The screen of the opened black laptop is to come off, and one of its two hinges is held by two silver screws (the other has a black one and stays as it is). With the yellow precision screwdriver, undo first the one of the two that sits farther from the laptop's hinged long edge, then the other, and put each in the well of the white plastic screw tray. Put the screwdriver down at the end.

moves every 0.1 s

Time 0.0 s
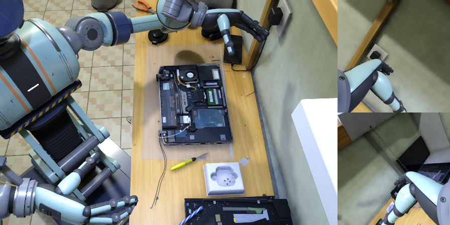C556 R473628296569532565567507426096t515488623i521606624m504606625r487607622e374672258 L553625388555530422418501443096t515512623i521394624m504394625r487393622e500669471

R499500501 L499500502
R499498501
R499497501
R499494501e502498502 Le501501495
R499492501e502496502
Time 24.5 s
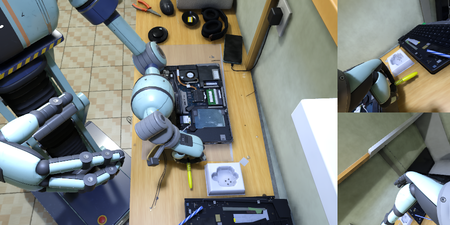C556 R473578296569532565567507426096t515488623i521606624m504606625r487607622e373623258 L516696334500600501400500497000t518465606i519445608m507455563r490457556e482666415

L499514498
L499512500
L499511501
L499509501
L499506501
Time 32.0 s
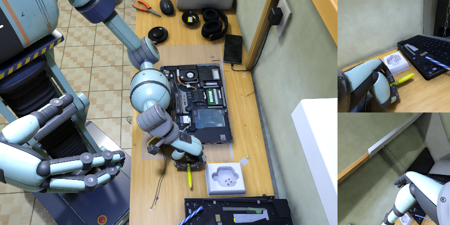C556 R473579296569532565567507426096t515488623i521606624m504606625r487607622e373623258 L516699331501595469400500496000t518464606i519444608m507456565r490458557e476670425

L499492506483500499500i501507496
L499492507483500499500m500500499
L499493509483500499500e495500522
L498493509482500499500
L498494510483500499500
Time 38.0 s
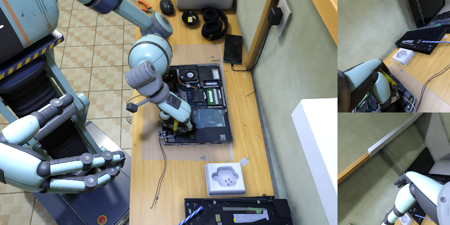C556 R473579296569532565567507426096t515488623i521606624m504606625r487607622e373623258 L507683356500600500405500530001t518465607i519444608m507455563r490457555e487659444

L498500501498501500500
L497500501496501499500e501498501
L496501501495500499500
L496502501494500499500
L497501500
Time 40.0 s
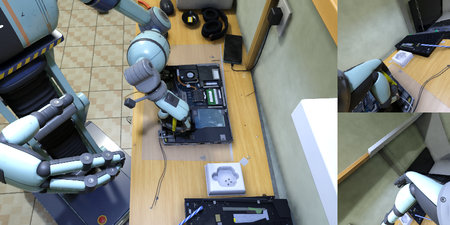C556 R473579296569532565567507426096t515488623i521606624m504606625r487607622e373623258 L506684356502600491405504531001t518465607i519444608m507455563r490457555e485658450

hold
L499500501
L499501501
hold
L499501501
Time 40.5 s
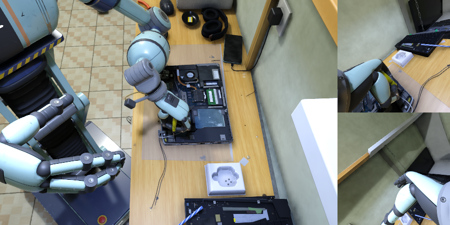C556 R473579296569532565567507426096t515488623i521606624m504606625r487607622e373623258 L506685356502600491405505531001t518465607i519444608m507455563r490457555e485658450

L499501501
R499500501 L499499501
R499500501
Lt500487494
hold
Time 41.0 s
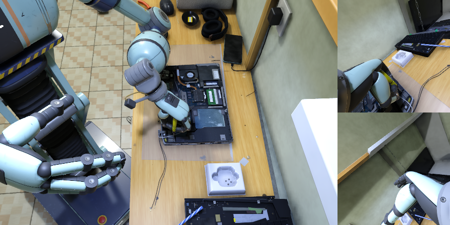C556 R473579296569532565567507426096t515488623i521606624m504606625r487607622e372623258 L506685356502600491405504531001t518465607i519444608m507455563r490457555e485658450

hold
hold
hold
hold
L499500501
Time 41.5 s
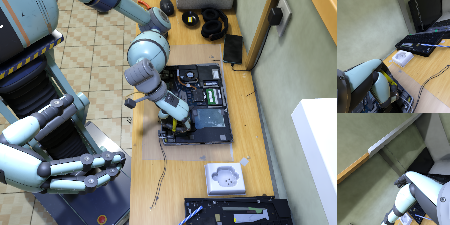C556 R473579296569532565567507426096t515488623i521606624m504606625r487607622e372623258 L506684356502600491405504531000t518465607i519444608m507455563r490457555e485658450

hold
L498501501
hold
L499501501
hold
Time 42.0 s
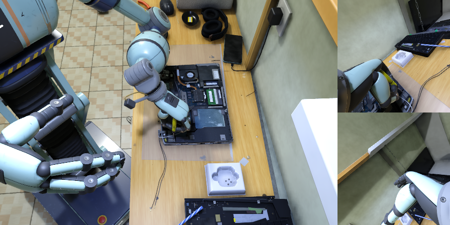C556 R473579296569532565567507426096t515488623i521606624m504606625r487607622e372623258 L506685356502600491405505531000t518465607i519444608m507455563r490457555e485658450

hold
L499499501
hold
hold
L499500500
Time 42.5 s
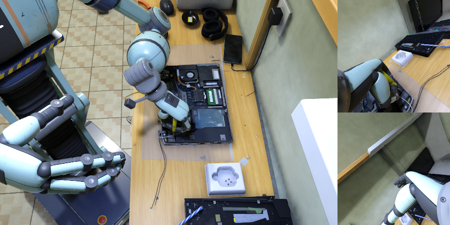C556 R473579296569532565567507426096t515488623i521606624m504606625r487607622e372623258 L506684356502600491405504531000t518465607i519444608m507455563r490457555e485658450

hold
hold
hold
hold
hold
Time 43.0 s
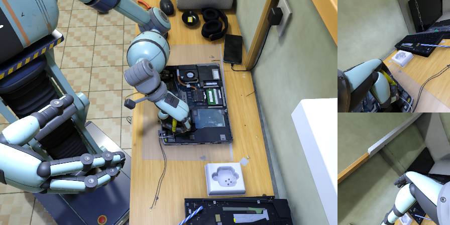C556 R473579296569532565567507426096t515488623i521606624m504606625r487607622e372623258 L506684356502600491405504531000t518465607i519444608m507455563r490457555e485658449

L499498501
L499497501
L499497501
hold
hold
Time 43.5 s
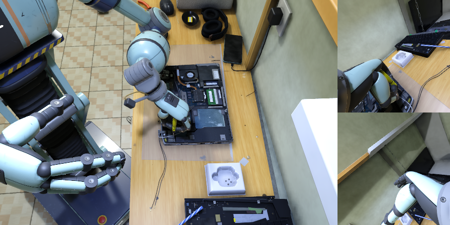C556 R473579296569532565567507426096t515488623i521606624m504606625r487607622e372623258 L506684356502600491405504531000t518465607i519444608m507455563r490457555e485658449

hold
hold
L499500500
hold
L499500500
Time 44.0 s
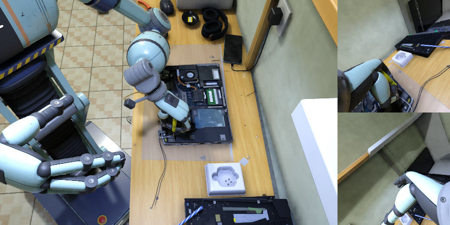C556 R473579296569532565567507426096t515488623i521606624m504606625r487607622e372623258 L506684355502600491405504531000t518465607i519444608m507455563r490457555e485659449

hold
hold
hold
hold
L499500501
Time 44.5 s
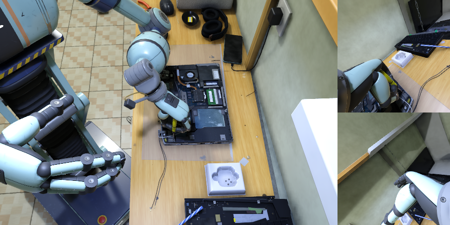C556 R473579296569532565567507426096t515488623i521606624m504606625r487607622e372623258 L506684355502600491405504531000t518465607i519444608m507455563r490457555e485659449

hold
L499501501
hold
hold
hold
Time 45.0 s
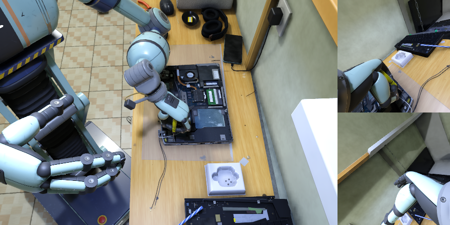C556 R473579296569532565567507426096t515488623i521606624m504606625r487607622e372623258 L506684355502600491405504531000t518465607i519444608m507455563r490457555e485659449

hold
hold
L499500502
hold
L499501501
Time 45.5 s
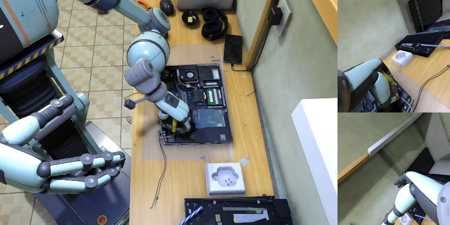C556 R473579296569532565567507426096t515488623i521606624m504606625r487607622e372623258 L506685355502600491405505531000t518465607i519444608m507455563r490457555e485659449

hold
hold
L499500501
hold
hold
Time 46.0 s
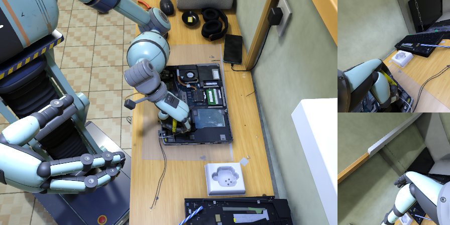C556 R473579296569532565567507426096t515488623i521606624m504606625r487607622e372623258 L506685355502600491405505531000t518465607i519444608m507455563r490457555e485659449

L499500501500503500500
L499501502500510500500
L499500502500511500500
hold
hold
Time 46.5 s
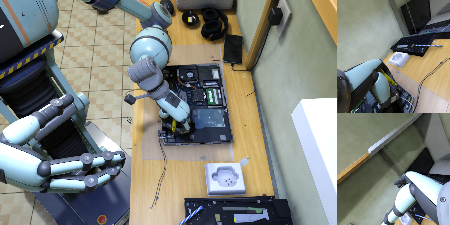C556 R473579296569532565567507426096t515488623i521606624m504606625r487607622e372623258 L506685356501600491409504542000t518465607i519444608m507455563r490457555e486656453

hold
hold
hold
hold
L499500501500504500500
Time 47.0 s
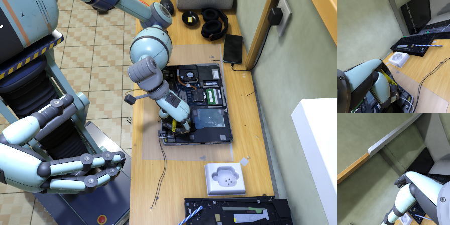C556 R473579296569532565567507426096t515488623i521606624m504606625r487607622e372623258 L506685355501600491409504542000t518465607i519444608m507455563r490457555e486656453

L499501500500511500500
L500500501500511500500
hold
L499500501500501500500
hold
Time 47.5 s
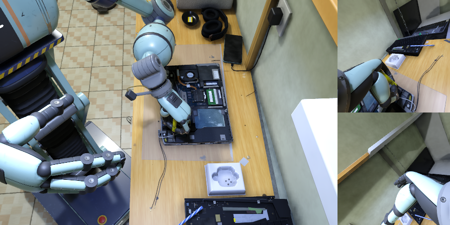C556 R473579296569532565567507426096t515488623i521606624m504606625r487607622e372623258 L506685355500600491415504553000t518465607i519444608m507455563r490457555e488653456

hold
hold
hold
L500500500500503500500
L500500500500509500500
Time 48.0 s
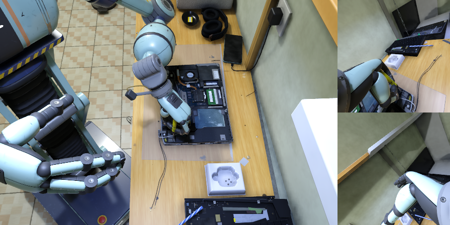C556 R473579296569532565567507426096t515488623i521606624m504606625r487607622e372623258 L506685355499600492417504556000t518465607i519444608m507455563r490457555e488652456

L500500500500510500500
hold
L500500501
hold
hold
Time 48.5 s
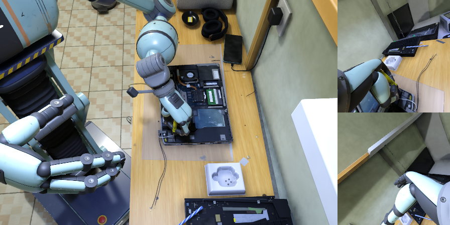C556 R473579296569532565567507426096t515488623i521606624m504606625r487607622e372623258 L506684355499600492421504562000t518465607i519444608m507455563r490457555e489650458

hold
L499500502500499500500
L499500502500498500500
L499500502500497500500
L499500503500497499500
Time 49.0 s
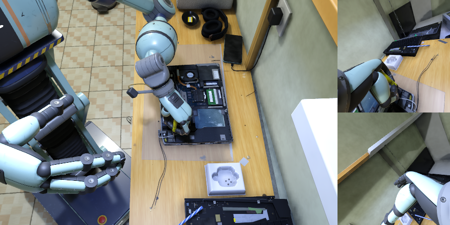C556 R473579296569532565567507426096t515488623i521606624m504606625r487607622e372623258 L506685355499600492419504559000t518465607i519444608m507455563r490457555e489650458

L499500503500497499500
hold
hold
L499501501
hold
